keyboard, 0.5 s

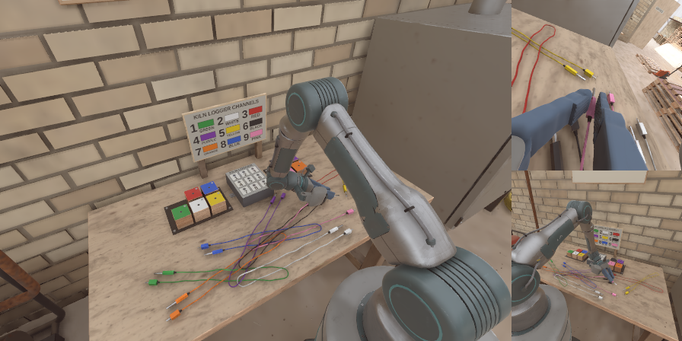R 275 696 673, 87 49 9, 19 -16 -97, 10. Base. Camera 760, -2 64 77, 100 3 0

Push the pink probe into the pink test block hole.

> a43 r34 w49 k9 e12 j23 x10
